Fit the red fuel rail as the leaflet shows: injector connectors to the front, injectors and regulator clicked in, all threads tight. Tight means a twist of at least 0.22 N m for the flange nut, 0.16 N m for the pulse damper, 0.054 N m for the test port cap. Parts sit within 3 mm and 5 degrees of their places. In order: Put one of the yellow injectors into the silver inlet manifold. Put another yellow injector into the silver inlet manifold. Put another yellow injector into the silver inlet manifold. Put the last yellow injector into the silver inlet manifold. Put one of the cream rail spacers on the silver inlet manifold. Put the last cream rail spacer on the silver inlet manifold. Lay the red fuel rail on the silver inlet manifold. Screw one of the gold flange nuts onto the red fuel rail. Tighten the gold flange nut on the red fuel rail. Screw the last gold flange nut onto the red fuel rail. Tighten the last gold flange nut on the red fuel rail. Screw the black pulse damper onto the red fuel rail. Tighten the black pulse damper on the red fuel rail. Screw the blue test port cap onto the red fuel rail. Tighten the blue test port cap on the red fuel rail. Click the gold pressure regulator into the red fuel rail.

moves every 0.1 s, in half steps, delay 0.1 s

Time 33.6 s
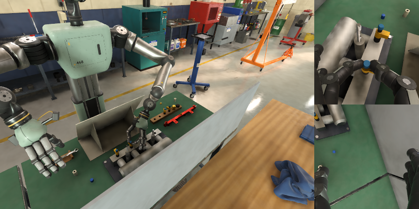C538 R420622326548586484538463415126t500425645i523574647m500574647r477574647e316579356 L471684390460565436415500553006t500513644i523422645m500489646r477422645e521612505

L499516502
L500516500
L502516501
hold
hold
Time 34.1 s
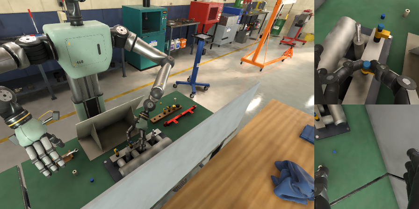C538 R420622327548586484538463415126t500425645i523574647m500574647r477574647e317579356 L471685390460565435415500553005t500512644i523422645m500489645r477422645e521613505

L500506503
L501498506
L501494506
L501490506m500531482
L501488506
